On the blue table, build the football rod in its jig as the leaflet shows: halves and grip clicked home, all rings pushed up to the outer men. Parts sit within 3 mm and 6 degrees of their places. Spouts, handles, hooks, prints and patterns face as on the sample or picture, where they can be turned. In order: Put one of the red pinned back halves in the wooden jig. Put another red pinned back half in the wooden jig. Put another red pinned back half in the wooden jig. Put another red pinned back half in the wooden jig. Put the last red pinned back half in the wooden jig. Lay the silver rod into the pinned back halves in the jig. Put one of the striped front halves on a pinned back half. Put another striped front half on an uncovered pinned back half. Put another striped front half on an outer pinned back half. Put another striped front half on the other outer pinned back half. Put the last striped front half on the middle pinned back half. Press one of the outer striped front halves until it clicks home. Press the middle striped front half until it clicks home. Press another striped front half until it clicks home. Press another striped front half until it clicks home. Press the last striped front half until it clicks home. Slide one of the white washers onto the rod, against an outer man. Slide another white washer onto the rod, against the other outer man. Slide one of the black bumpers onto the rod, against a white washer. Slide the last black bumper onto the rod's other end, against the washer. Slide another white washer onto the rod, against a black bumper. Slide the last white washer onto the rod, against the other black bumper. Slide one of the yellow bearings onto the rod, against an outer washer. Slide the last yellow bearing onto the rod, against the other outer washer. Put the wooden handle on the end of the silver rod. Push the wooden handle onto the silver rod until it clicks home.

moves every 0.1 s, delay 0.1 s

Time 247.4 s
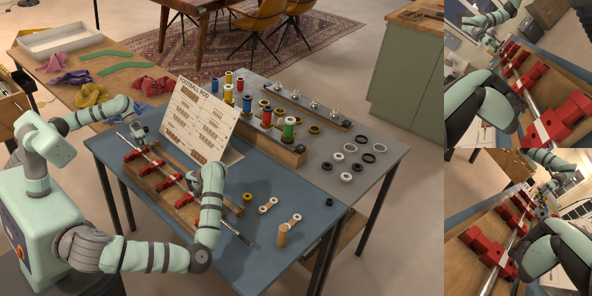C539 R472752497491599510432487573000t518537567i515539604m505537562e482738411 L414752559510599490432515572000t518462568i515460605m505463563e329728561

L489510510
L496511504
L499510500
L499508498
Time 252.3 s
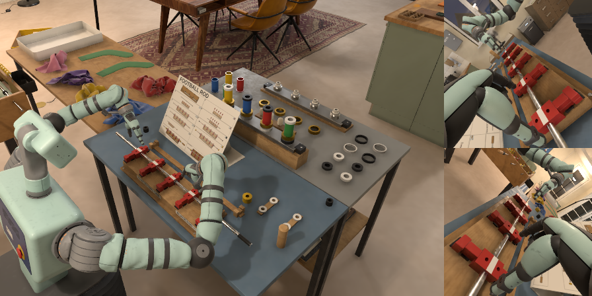C539 R472744497491599510432487573061t512490603i513588604m505537562e484732412 L409744564510599490432514572060t513510603i513411604m505463563e326723562

B506470499
B508459499
B510451499
B512444499
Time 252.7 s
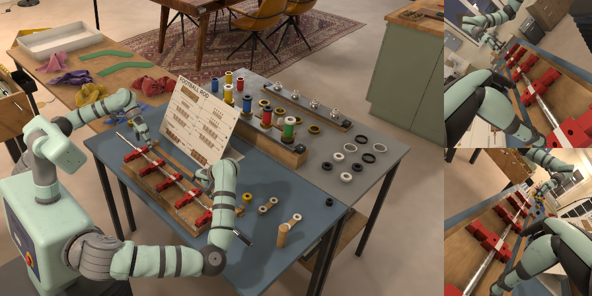C539 R485744488491599510433487573061t513489603i513589604m505537562e493732404 L422744555510599490433514572060t513510603i513411604m505463563e336723555

B513440499
B513438499
B512439499
B512443499
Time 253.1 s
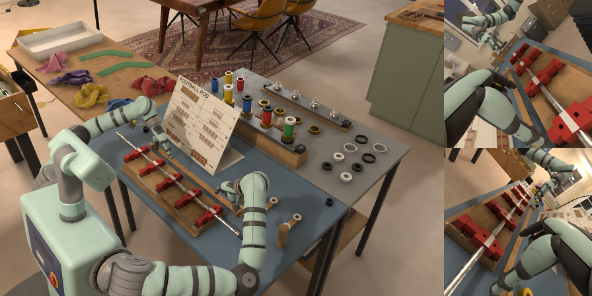C539 R507744472491599510433487573061t513489603i513589604m505537562e515732389 L445744539510599490433514573060t513510603i513411604m505463563e358723540

B511450499
B509458499
B506468499
B504480499
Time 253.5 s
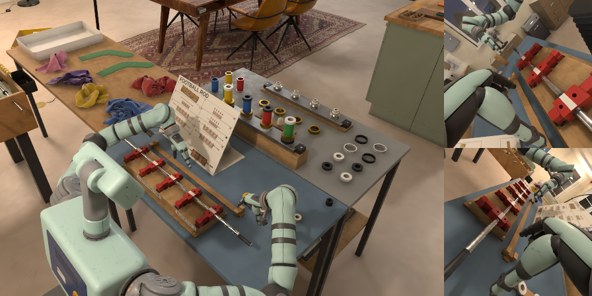C539 R526744459491599510433486573061t513489603i513589604m505537562e534732375 L463744526509599490433514573060t513510603i513411604m505463563e377723527

B502492500
hold
hold
hold
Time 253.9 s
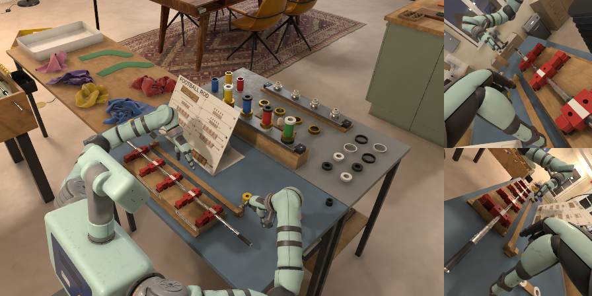C539 R528744458491599510433487573061t513489603i513589604m505537562e538732372 L465744525510599490433514573060t513510603i513411604m505463563e381723524

hold
hold
hold
hold
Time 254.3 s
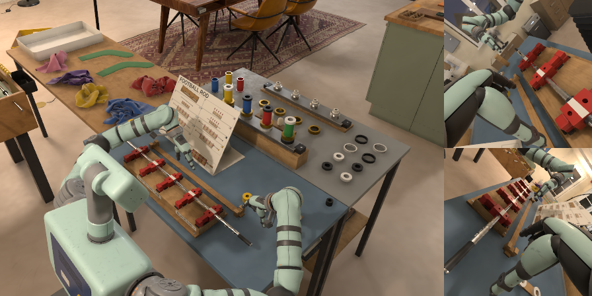C539 R528744458491599510433486573061t513489603i513589604m505537562e538732372 L466744525510599490433514573060t513510603i513411604m505463563e382723524

hold
R507497503502500497500t500505501i499495501 L508501495502501498500t500490501i500505501
R518496507504500493500t500511501i499489501 L518503489503503496500t500485501i500511501
R528495511507501489500t500511501i499488501 L528506484505504495500t499491501i500511501
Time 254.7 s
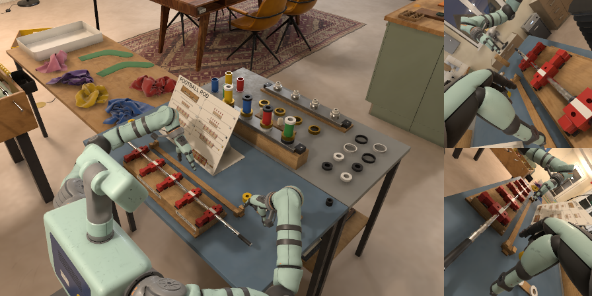C539 R530743459494599512433487573056t513492604i513585605m505537562e538732373 L468744523512599491434514574054t513505604i513414605m505463563e383723524

R535494515509501486500t500506501i500494501 L536508480507505493500t499494500
R538494517510501485500t500506500i500498500m500500499 L541509478508506491500i500503500
R538494517510501484500t500502500i500500499m500499500 L542509477508507491500t500493500i500505500m500500499
R537497516509501484500t500503500m500499500 L542510477508507491500t500498500i500503500
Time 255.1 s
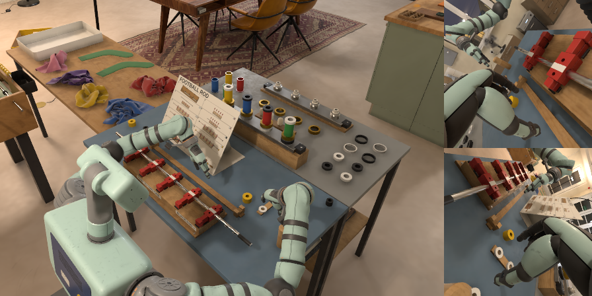C539 R547741467514596525431491572042t513502605i512576606m505537562e538731378 L485749515522598500442513581041t512497604i513423605m505463563e394729523

R535502515509502485500t500502500i500498500m500500501 L542510477508506491500t500496500i500504500
R533508515509501485500t500503500m500501500 L543510477508506490500t500501500i500501500
R531514514508501486500t500508500i501492501m500500498 L542510477508506490500
R525521511507501489500t500499500i500501500m500500499 L542510477508506490500i500499500
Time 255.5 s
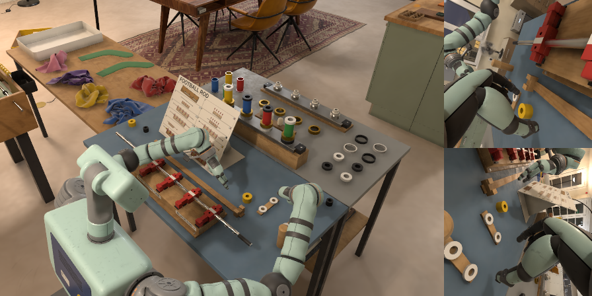C539 R563744474534587536431497572038t513505605i512574606m505537562e536733383 L504754506535593508452511587036t512494604i513427605m505463562e409734518

R519526508506501491500t500503500i500497500 L542510478508506491500
R513528505504501494500t500497499i500502499m500500501 L542510478508506491500
R507528503502501496500t500503500i500497500 L542510477508506490500
R503524501t500498500i500502500 L540510479508506491500
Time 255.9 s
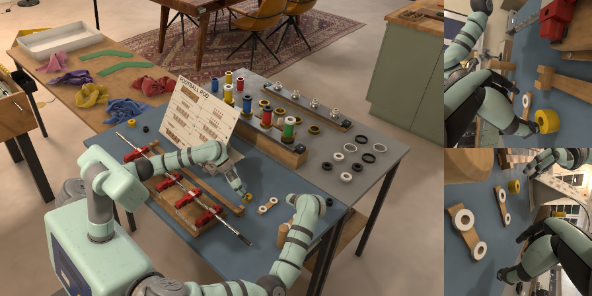C539 R571756478543580541431500573035t513507605i513572606m505536562e533739385 L524759496548587514462506592037t512495604i513427605m505463562e424738509

R500519500501500499500i500502500 L536508481508506492500
R499510500 L527506485506504493500
L518504490504502495500
L508501495
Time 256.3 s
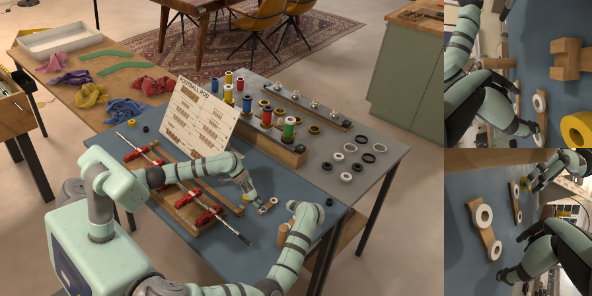C539 R572763478545579542431500573037t513506605i513574606m505536562e531743385 L539763489558580518470500595037t512495604i513426605m505463562e436739499

hold
hold
hold
hold
L498498501
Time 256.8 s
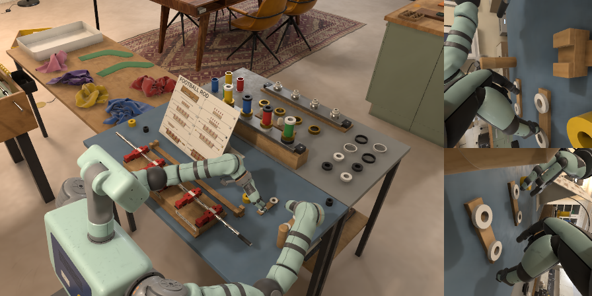C539 R572763478545579542431500573037t513505605i513574606m505536562e531743385 L540763488559579519470500595037t512495604i513426605m505463562e438738497

R498497499 L497497501
hold
hold
hold
R499506501t500504500i500496500 L499506499t500495500i500506500
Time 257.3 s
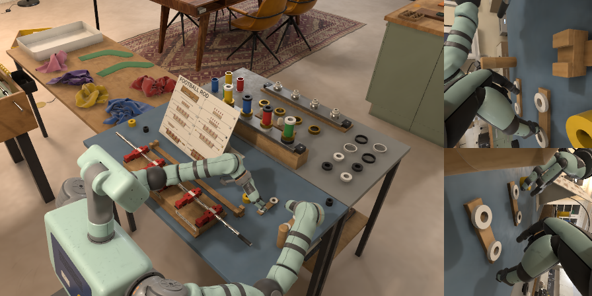C539 R572763478545579542431500573037t513505605i513574606m505536562e531743385 L540763489559579519470500595037t512495604i513426605m505463562e438738497

R499513501 L500514499500501499500
R499515501i500496500 L499516500t500495500
R499513500t500503500i500496500 L498514499t500496500i500505500
R498508499t500503500i500496500 L498508499t500496500i500505500
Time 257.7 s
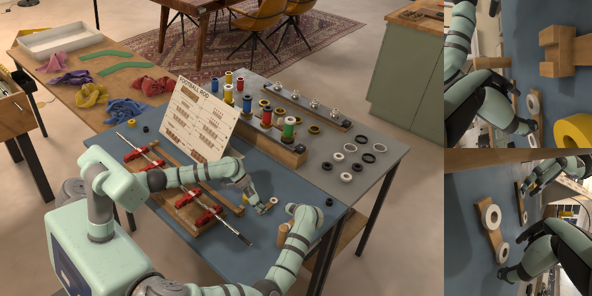C539 R572768479545579542431500573032t513509605i513570606m505536562e530745385 L540768489559578518471500596031t513491604i513432605m505463562e438741496

R498503499t500503500i500496500 L498502500t500496500i500505500
Rt500504500i500495500 L498500500t500496500i500505500
Rt500504500i500495500 Lt500496500i500505500
Rt500504500i500494500 Lt500496500i500505500
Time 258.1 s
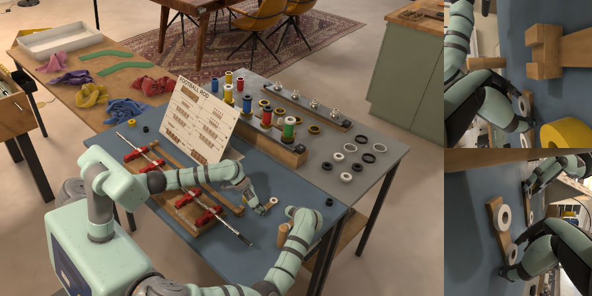C539 R572771478545579542431500573026t513512605i513565606m505536562e530746385 L540771489559578518471500596023t513486604i513437605m505463562e438742495

Rt500504500i500494500 Lt500496500i500505500
Rt500505500i500494500 Lt500496500i500505500m500500501
Rt500505500i500494500 Lt500496500i499500500
Rt500501500i500498500 Lt500499500i500502500
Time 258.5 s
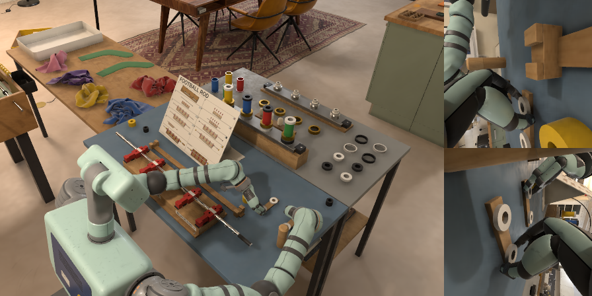C539 R572771478545579542431500573019t513516605i513559606m505536562e530746385 L540771489559578518471500596017t513482605i513442605m505463562e438742495

Rt500505499i501494499m500500499 Lt500495499i501506499m500500499
R498496500t500509498i501490497m500500497 L498496499t501492498i502511497m500500497
R498487500t500511498i501489497 L497487498t501490498i502512497
R498475499500501500500t500512498i501488497m500500497 L495477497499499501500m500500497
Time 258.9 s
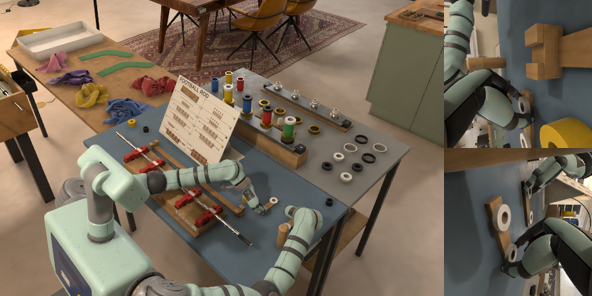C539 R572770479545579542431500573017t513518605i513557606m505536561e530746385 L540771488559578518471500596015t513481604i513443605m505463561e438742495

R496462496500503503500m500500497 L489470491495495502500t501488497m500500497
R494453494500504506500t501512497 L483467485491491503500
R491455491499507510500m500500497 L480472482489490504500m500500497
R489461488499510513500 L479479482487489504500
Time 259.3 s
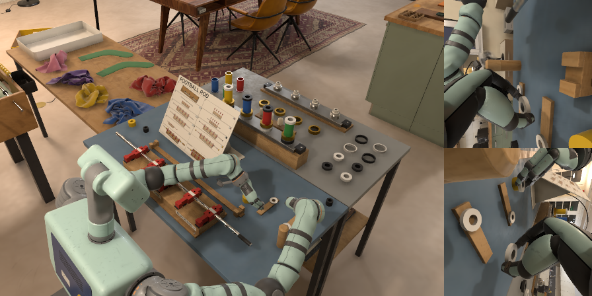C539 R571756477543581541434497575015t512518605i512556605m505537557e533740384 L536759485556581517464506593015t513481604i514444605m505463558e434740500

R489470487499511514500i502488497m500500497 L478483484487488504500
R489478487499511515500 L478485485487488505500t501489498i501511497m500500498
R488483487499511515500 L477485488486488505500
R488487488499511515500m500501499 L476485490486488504500
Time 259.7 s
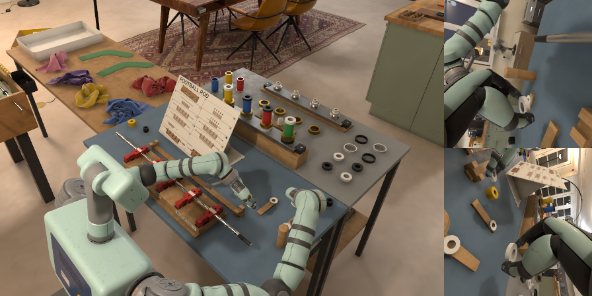C539 R566743472531589533449486585015t513519604i512556605m505537554e536735379 L527752477548587510447519583015t513481604i514444605m505463555e428741505

R488489488500511515500 L476486492487488504500m500499498
R489491487500511515500 L475487495487488505500
R489493487499511515500 L474487498487489505500
R489494487499511515500 L474488500487489505500
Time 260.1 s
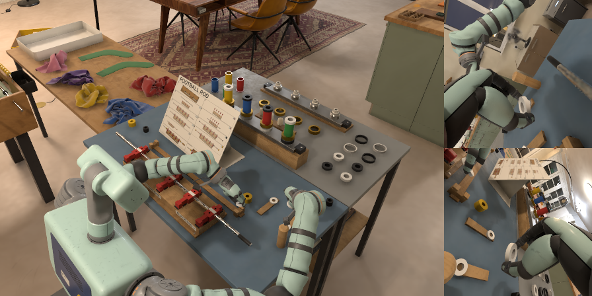C539 R561739466515595529469477592016t513519604i513556605m505537553e538734373 L516746474541591501431530566015t513481604i513444605m505463553e420741510

R488495487499511515500 L473489503486488505500
R489496487499511514500 L471490507486488505500
R489497487499510513500 L470491511487488505500
R490498488499509513500 L469492514487488504500
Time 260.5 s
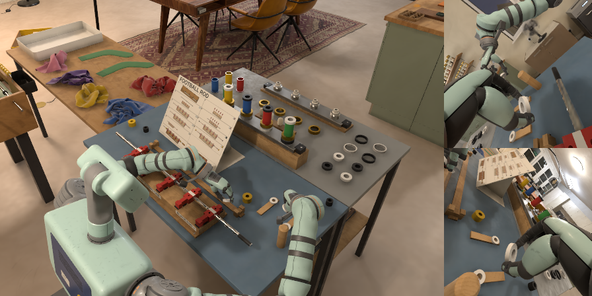C539 R556737460498597526491474596016t513519604i513556605m505537553e538734366 L504742475535593489418536545015t513481604i513444605m505462553e409741515

R492498491499508510500 L467493519487488505500
R494498493499505507500 L466495525487489505500
R496498496500502504500 L465496530487489505500
L464497534488488505500
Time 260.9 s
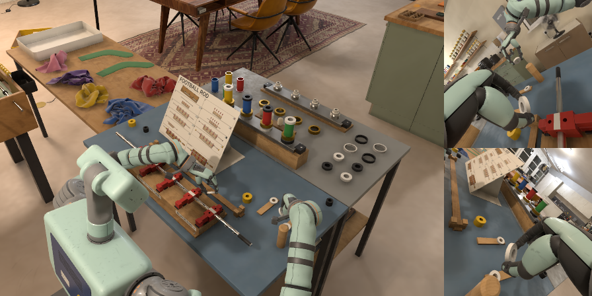C539 R552737456486596526506475597016t513519604i513556605m505537553e539733360 L490739483532592476410537522015t513481604i513444605m505462553e392739520

L463498536488488505500
L463499538487488505500
L463498538487488505500
L463498538487488505500e460492492
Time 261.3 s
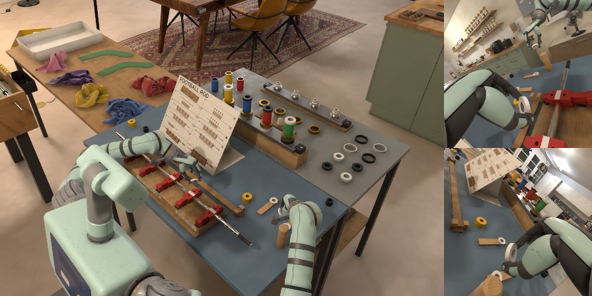C539 R552737456485595526507475596016t513519604i513556605m505537553e538734360 L474739498531588464405532498015t513481604i513444605m505462553e371735520

L463498537488489504500
L466499534489490504500
L474499527492492503500
L482499518495494502500
